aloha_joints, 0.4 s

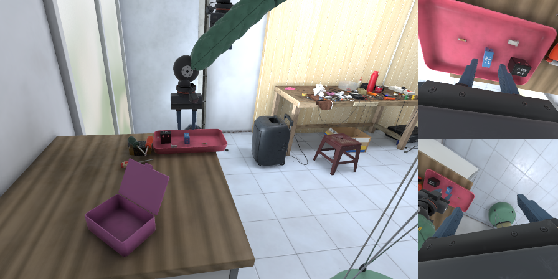R joints 101 12 -113 74 -74 73 -122, 903 69 336, 0 0 -100, 0 -100 0, 110. L joints 95 -22 137 77 72 48 89, 886 307 73, 0 0 -100, 71 70 0, 42. Torso joints 942. Camera 350 925 434, 51 -73 -45, -81 -59 4
[1.662, -0.390, 2.390, 1.346, 1.248, 0.830, 1.550, 0.38, 1.767, 0.205, -1.975, 1.297, -1.287, 1.276, -2.129, 1.00, 0.942]

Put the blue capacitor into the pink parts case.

[1.611, -0.371, 2.399, 1.299, 1.251, 0.799, 1.567, 0.38, 1.766, 0.205, -1.976, 1.297, -1.287, 1.276, -2.129, 1.00, 0.943]
